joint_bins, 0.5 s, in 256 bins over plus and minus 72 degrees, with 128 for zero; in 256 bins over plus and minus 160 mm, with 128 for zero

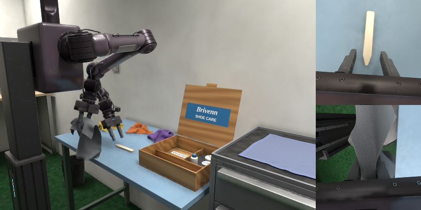R joints 98 8 -121 133 -52 3 -60, 145 -32 189, -33 1 -94, 94 -2 -33, 26. L joints 59 37 -103 100 -35 -13 53, 374 -1 62, 4 -50 -87, -100 -7 0, 49. Torso joints 860. Base. Camera -363 -1035 523, 71 68 -21, 69 -72 0

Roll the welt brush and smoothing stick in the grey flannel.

128 127 128 128 128 128 127 37 128 128 128 128 128 128 128 114 128 128 128 128
